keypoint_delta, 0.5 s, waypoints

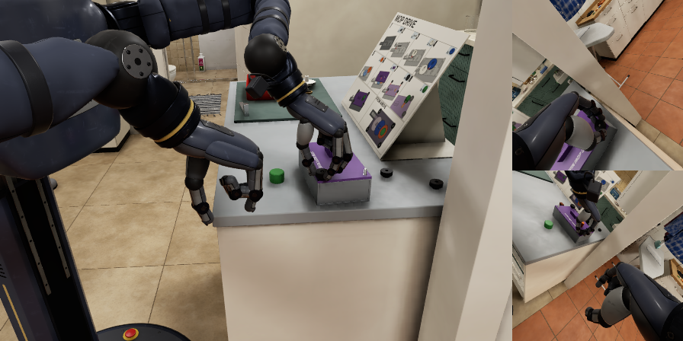R -46 279 450, 0 100 0, 90 0 43, 27, tips 15 17 124, 15 75 125, 6 43 74, -10 41 66, -21 39 59. L 103 336 659, 0 100 0, -94 0 33, 14, tips 15 -32 124, 25 -60 125, 6 -64 125, -10 -43 55, -22 -42 51. Base. Camera 1286, -2 45 89, 100 4 0

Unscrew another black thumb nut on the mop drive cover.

R500500500504501502496501498t500500500i500500500m500500500l500499499 L501501497516500478482499527t503482494i498509496m500509497r500500500l500500500 B500500500
